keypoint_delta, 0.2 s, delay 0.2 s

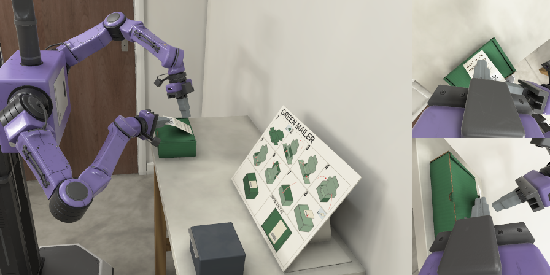R -118 613 1314, 59 18 79, 24 -97 4, 0. L -42 588 1326, 27 94 -21, -61 0 -79, 0. Base. Camera 1606, 3 46 89, 100 -6 0

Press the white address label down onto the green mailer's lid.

R492528498499503499501494500 L508507502499501496504501503 B500500500
